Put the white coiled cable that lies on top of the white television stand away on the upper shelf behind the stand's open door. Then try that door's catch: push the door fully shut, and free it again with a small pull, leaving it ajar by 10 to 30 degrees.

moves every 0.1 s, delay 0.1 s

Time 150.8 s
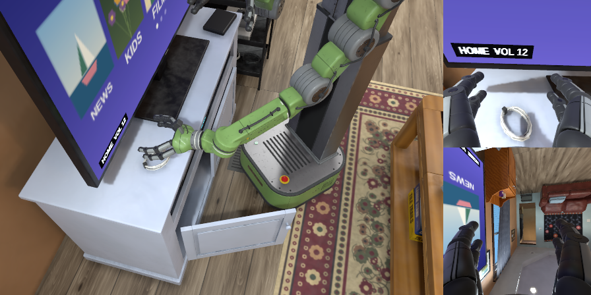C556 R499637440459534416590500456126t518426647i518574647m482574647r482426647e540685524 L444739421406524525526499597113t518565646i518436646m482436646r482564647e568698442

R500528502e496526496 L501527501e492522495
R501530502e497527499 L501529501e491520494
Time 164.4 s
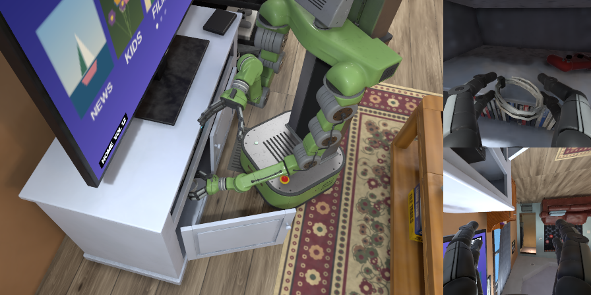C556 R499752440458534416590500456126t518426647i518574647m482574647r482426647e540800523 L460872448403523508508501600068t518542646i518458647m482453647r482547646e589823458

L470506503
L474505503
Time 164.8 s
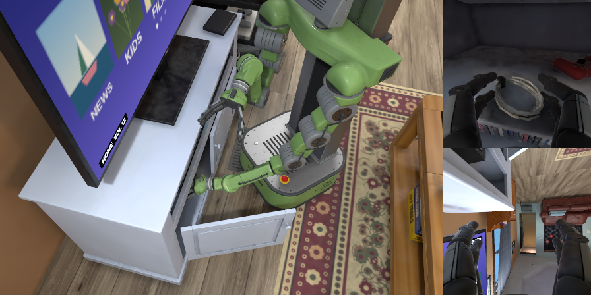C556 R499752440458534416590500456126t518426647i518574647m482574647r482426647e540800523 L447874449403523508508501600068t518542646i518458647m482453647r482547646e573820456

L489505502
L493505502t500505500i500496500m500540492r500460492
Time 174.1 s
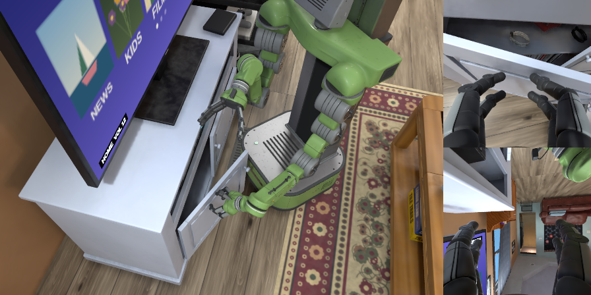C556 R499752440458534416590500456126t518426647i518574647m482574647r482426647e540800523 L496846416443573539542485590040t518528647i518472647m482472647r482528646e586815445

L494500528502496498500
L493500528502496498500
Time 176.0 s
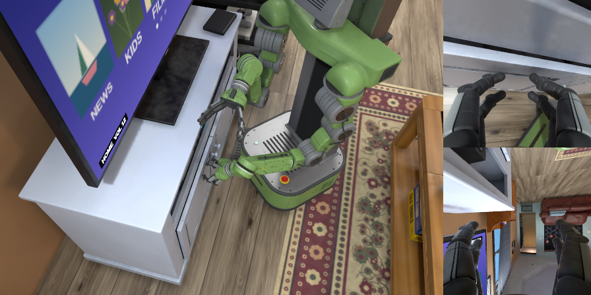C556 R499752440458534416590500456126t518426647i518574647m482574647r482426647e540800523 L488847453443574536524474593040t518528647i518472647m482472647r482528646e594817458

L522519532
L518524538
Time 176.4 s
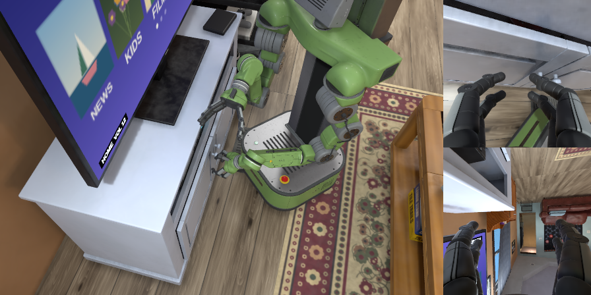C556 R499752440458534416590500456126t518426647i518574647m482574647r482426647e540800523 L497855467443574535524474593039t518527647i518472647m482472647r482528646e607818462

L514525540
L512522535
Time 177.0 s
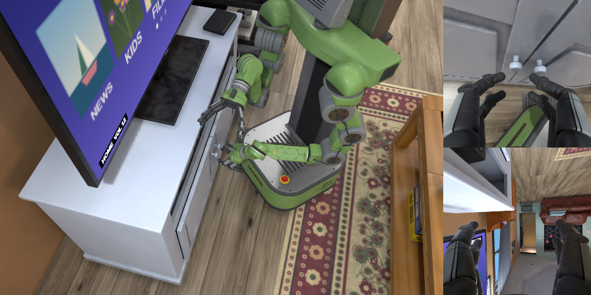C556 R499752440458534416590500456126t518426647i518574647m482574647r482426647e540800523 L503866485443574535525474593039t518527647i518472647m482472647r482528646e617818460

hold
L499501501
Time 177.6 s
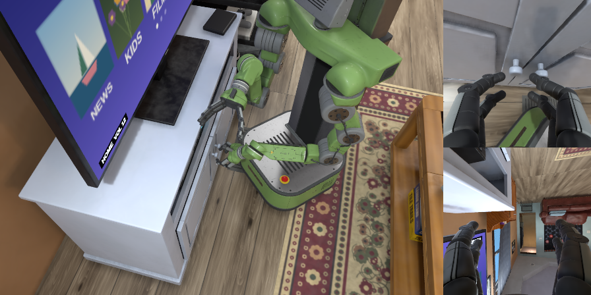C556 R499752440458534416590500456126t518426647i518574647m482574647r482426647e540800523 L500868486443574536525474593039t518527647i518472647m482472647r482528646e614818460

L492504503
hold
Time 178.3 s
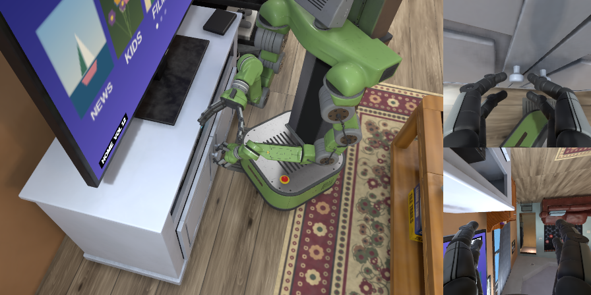C556 R499752440458534416590500456126t518426647i518574647m482574647r482426647e540800523 L497869486443574536525474593033t518524647i518475647m482475647r482525646e610819460

Lt500496499i500506498m500506498r500495499
Lt500492496i500515494m500513494r500488495
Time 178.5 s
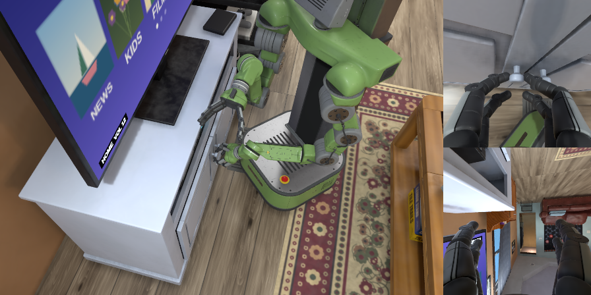C556 R499752440458534416590500456126t518426647i518574647m482574647r482426647e540800523 L497869486443574536525474593020t518517647i518481648m482484647r482516647e610819460

Lt500484492i500526487m500522489r500479489
Lt500480490i500531484m500525487r500475487
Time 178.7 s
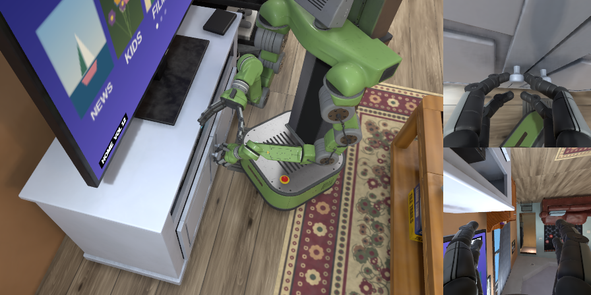C556 R499752440458534416590500456126t518426647i518574647m482574647r482426647e540800523 L497869486443574536525474593019t518516646i518482647m482490643r482511644e610819460

L501500501m500517491r500483491
L505500499t500481492i500529487m500514493r500485493
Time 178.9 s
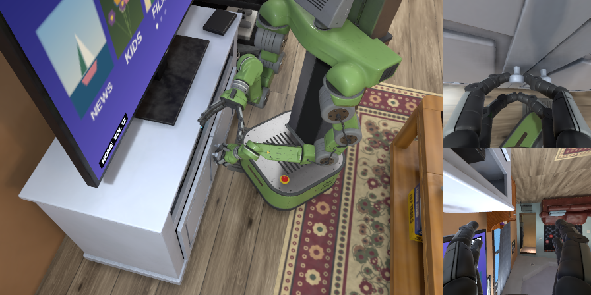C556 R499752440458534416590500456126t518426647i518574647m482574647r482426647e540800523 L497869486443574536525474593017t518515645i518483646m482495641r482506642e610819460

L510500497500501501500t500488496i500520493m500506498r500494498
L514500496t500491497i500516495m500502500r500498500
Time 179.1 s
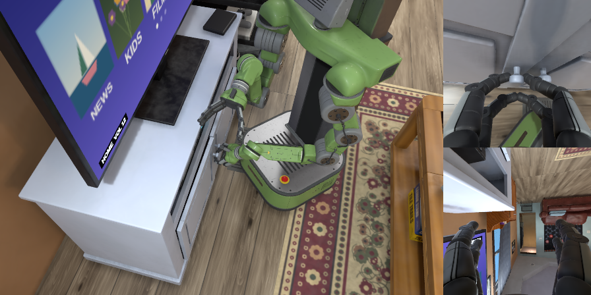C556 R499752440458534416590500456126t518426647i518574647m482574647r482426647e540800523 L498869486443574536525474593017t518515645i518483646m482495641r482506642e611819460

L518500494500502500500r500497499
L522500492
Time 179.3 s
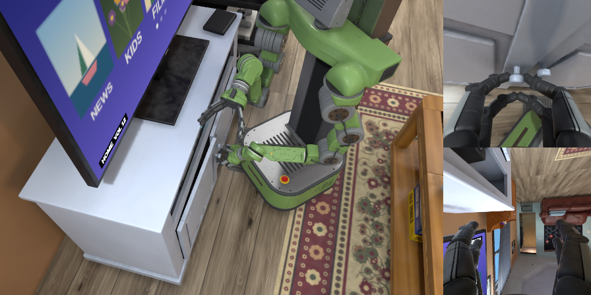C556 R499752440458534416590500456126t518426647i518574647m482574647r482426647e540800523 L501869485443574536526474593018t518516646i518482647m482495642r482507643e614818460

L524500490500502500500
L525501489500502500500
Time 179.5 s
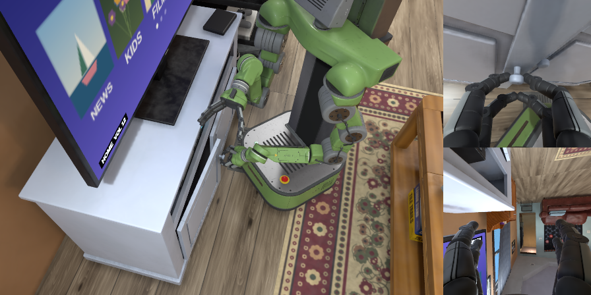C556 R499752440459534416590500456126t518426647i518574647m482574647r482426647e540800523 L507869483444574537527474593018t518516646i518482647m482494643r482507643e618818461

L526501488500502500500t500491497i500517493m500505498r500495498
L526501488500502500500i500512495m500504498r500496498
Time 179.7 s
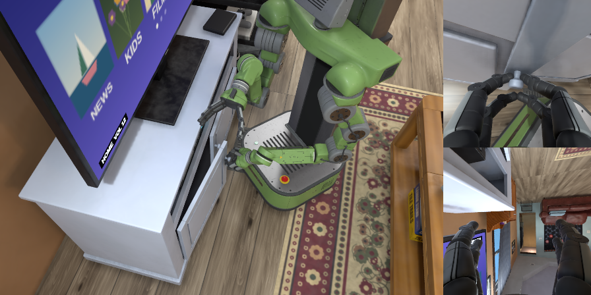C556 R499752440459534416590500456126t518426647i518574647m482574647r482426647e540800523 L512869480444574539529474592008t518511644i518487646m482494643r482507643e623816462

L525501487500502500500t501493497i500514493m500506497r500494497
L524502486499502500500i500516492m500508496r500492496
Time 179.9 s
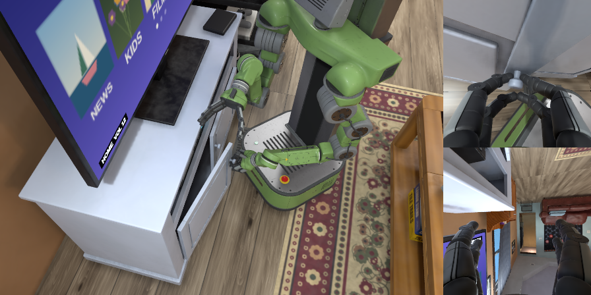C556 R499752440458534416590500456126t518426647i518574647m482574647r482426647e540800523 L518869477445573540531473591008t517511644i518487646m482494642r482507643e627815464

L523501486499502500500t501492497i500518492m500509496r500491496
L520501488t501489496i500521490m500512495r500487495
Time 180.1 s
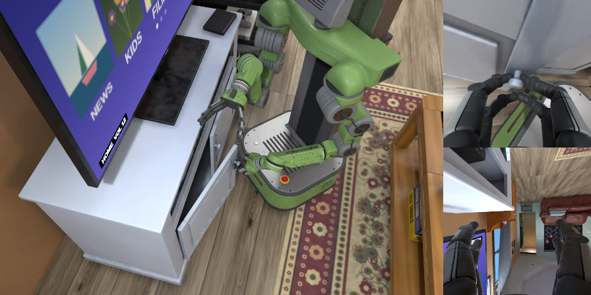C556 R499752440458534416590500456126t518426647i518574647m482574647r482426647e540800523 L523869474446574541533474591008t518510644i518487646m482495642r482507642e631814468

L516501490500501500500t501488495i500524488m500514493r500485493
L510501495i500523489m500513494r500486494
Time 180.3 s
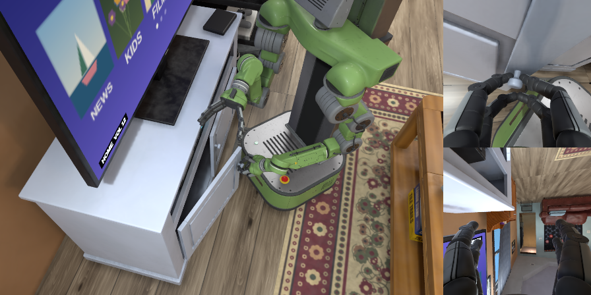C556 R499752440458534416590500456126t518426647i518574647m482574647r482426647e540800523 L527869472446573541534474590007t518509644i518487646m482495642r482506643e633812472

Lt501490496i500521490m500512495r500488494
Lt501492497i500518492m500509496r500491496
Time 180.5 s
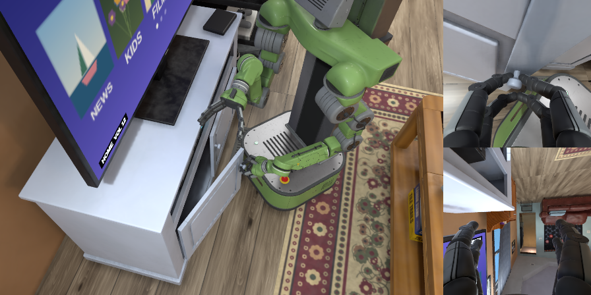C556 R499752440458534416590500456126t518426647i518574647m482574647r482426647e540800523 L528869471446573542535474590005t517508644i518487646m482495643r482506643e633812474

L500501500t501494498i500516493m500507497r500493497
Lt501495499i500514494m500506498r500495498
Lt501497500i500510496m500503499r500496499
Lt500499499i500503498m500501499r500498499
Lt500500499i500499500m500500499r500500499
Lt500501500i500499500m500499500r500501500
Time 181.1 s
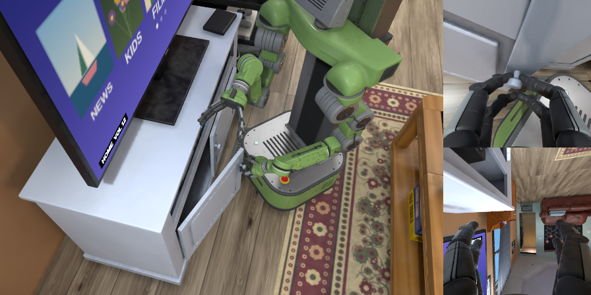C556 R499752440458534416590500456126t518426647i518574647m482574647r482426647e540800523 L528868470446573542534474590006t517509644i518487647m482494643r482507644e633812474

Lt500502500i500498500m500499500r500502500
Lt500503500i500498499m500498500r500502500
Lt501507501i500494499m500492501r500507501
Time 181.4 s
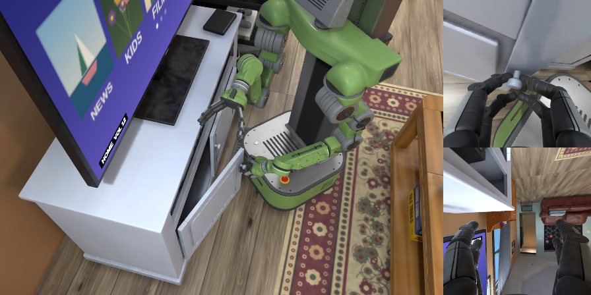C556 R499752440458534416590500456126t518426647i518574647m482574647r482426647e540800523 L528869470446573542534474590010t517510644i518485647m482493643r482508644e633812474

Lt501516502i500487499m500484502r500515502
Lt502521502i500485499m500483502r500516502
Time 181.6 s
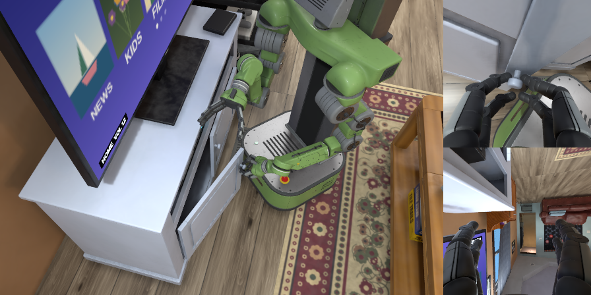C556 R499752440458534416590500456126t518426647i518574647m482574647r482426647e540800522 L528869470446574541534474590017t517514644i518482646m482489644r482512644e633812474

Lt501517502i500488500m500487502r500513502
Lt500504501i500497500
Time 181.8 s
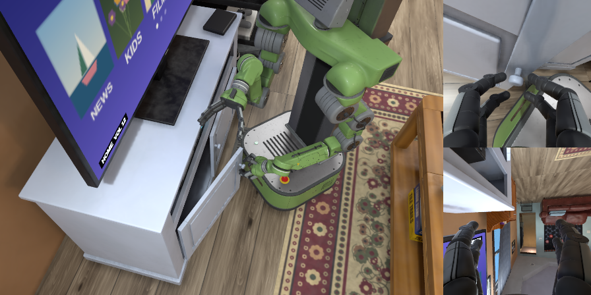C556 R499752440458534416590500456126t518426647i518574647m482574647r482426647e540800522 L528869470446574541534474590040t518528646i518472646m482478645r482522646e633812474

Lt500497501i500501501m500496501
Lr500502500
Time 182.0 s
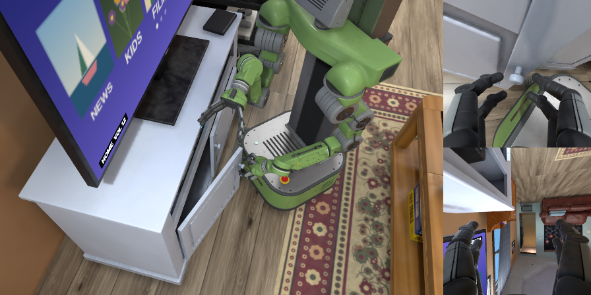C556 R499752440458534416590500456126t518426647i518574647m482574647r482426647e540800522 L528869470446574541534474590045t518531646i518470646m482474646r482526646e633812474

Li500502500
L502500500
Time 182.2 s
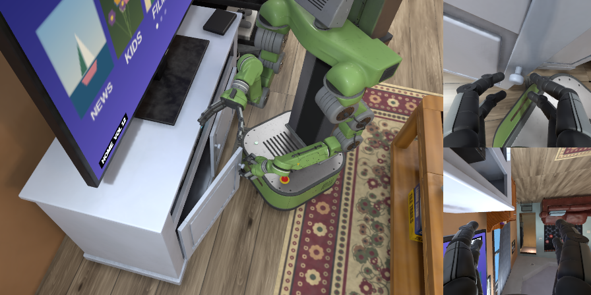C556 R499752440458534416590500456126t518426647i518574647m482574647r482426647e540800522 L528869470446573541534474590041t519528647i518471647m482473646r482527647e633812474

L510498495499500499500i500501500
L518496491497501497500
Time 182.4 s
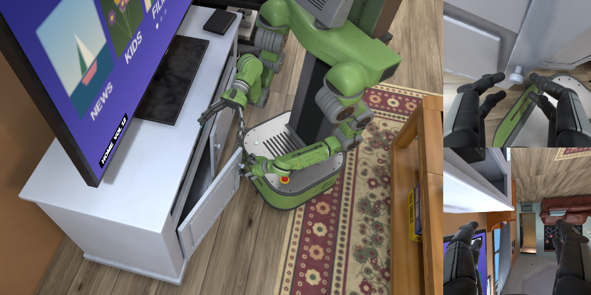C556 R499752440458534416590500456126t518426647i518574647m482574647r482426647e540800522 L529868470446574541534474590040t519528647i518472646m482473646r482528646e633812474

L521495492495505495500
L522494494492509493500
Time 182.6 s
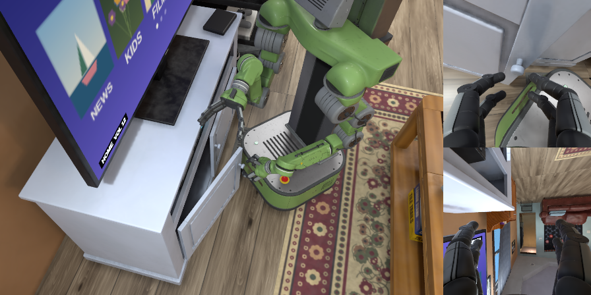C556 R499752440458534416590500456126t518426647i518574647m482574647r482426647e540800523 L534867468449576540534475591040t519528647i518472647m482473646r482528646e634810477

L522494495491512492500
L522495496491512491500
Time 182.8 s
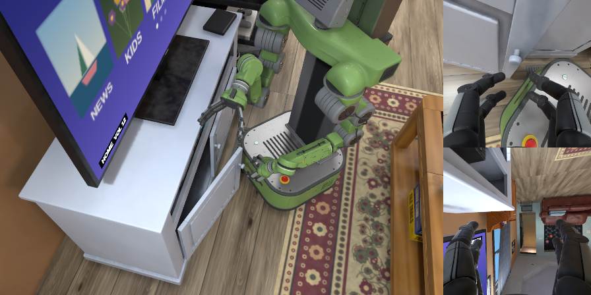C556 R499752440458534416590500456126t518426647i518574647m482574647r482426647e540800523 L539866466456581539540479589040t519528647i518472647m482472646r482528646e635809479

L521495495491512491500
L521496496491512491500
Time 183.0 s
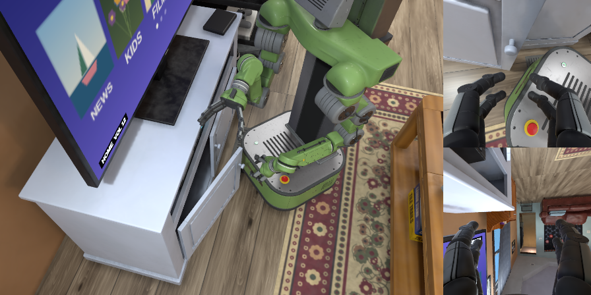C556 R499752440458534416590500456126t518426647i518574647m482574647r482426647e540800523 L543865465464586537546482587040t519528647i518472647m482472646r482528646e635808479

L519496497492511492500
L515497497493509493500
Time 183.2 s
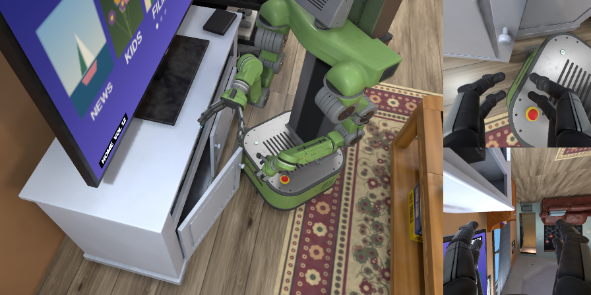C556 R499752440458534416590500456126t518426647i518574647m482574647r482426647e540800523 L548864464473590534553484584040t519528647i518472647m482472646r482528646e635808478

L509499499496506496500
L503500500
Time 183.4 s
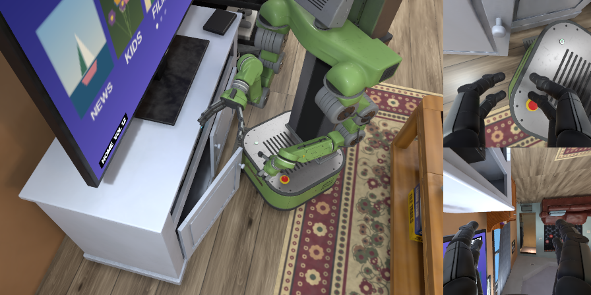C556 R499752440458534416590500456126t518426647i518574647m482574647r482426647e540800523 L551863463478592531557486581040t519528647i518472647m482472646r482528646e635807477

Le496510498
Re498499498 L500501501e496510498
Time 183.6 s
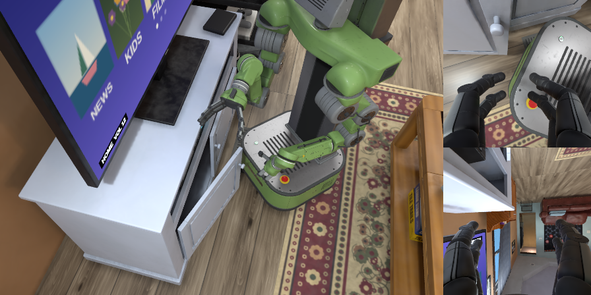C556 R499752440458534416590500456126t518426647i518574647m482574647r482426647e540800523 L551863463479593531558486580040t519528647i518472647m482472646r482528646e635807477

hold
hold
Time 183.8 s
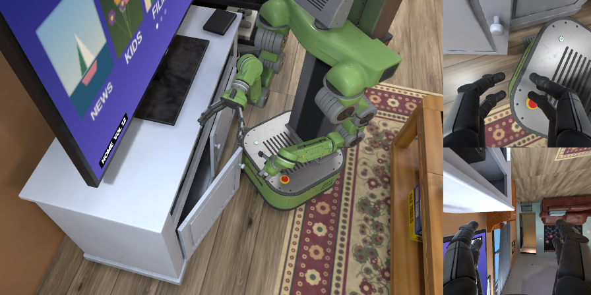C556 R499752440459535416590500456126t518426647i518574647m482574647r482426647e540800523 L551863463479593531558486580040t519528647i518472647m482472646r482528646e635809477

hold
hold
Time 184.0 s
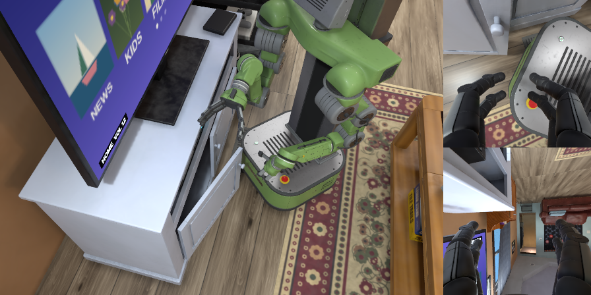C556 R499752440458534416590500456126t518426647i518574647m482574647r482426647e540800523 L551863463479593531558486580040t519528647i518472647m482472646r482528646e635809476

hold
hold
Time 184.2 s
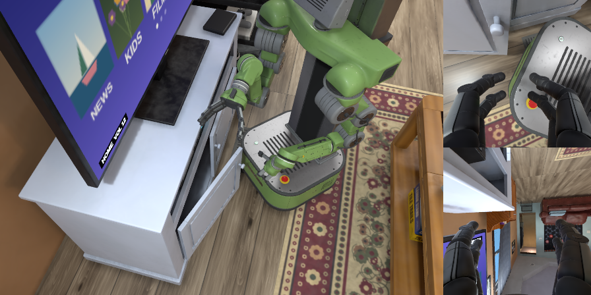C556 R499752440458534416590500456126t518426647i518574647m482574647r482426647e540800523 L551863463479593531558486580040t519528647i518472647m482472646r482528646e635809476

hold
hold
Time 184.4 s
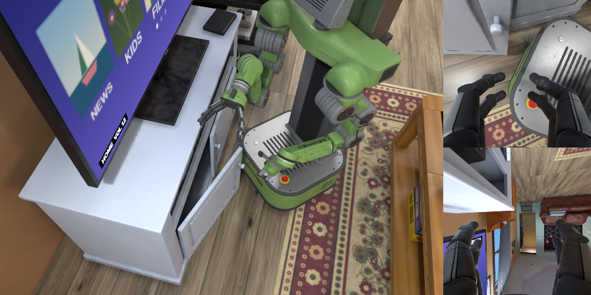C556 R499752440458534416590500456126t518426647i518574647m482574647r482426647e540800523 L551863463479593531558486580040t519528647i518472647m482472646r482528646e635809476

hold
hold
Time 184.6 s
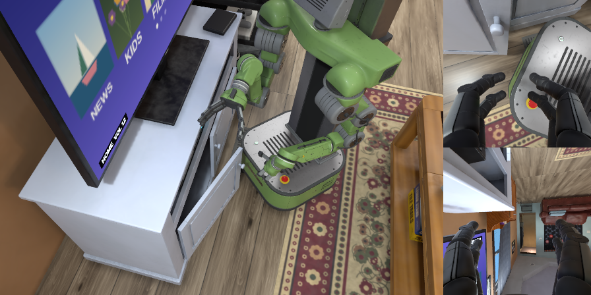C556 R499752440458534416590500456126t518426647i518574647m482574647r482426647e540800523 L551863463479593531558486580040t519528647i518472647m482472646r482528646e635809476

done
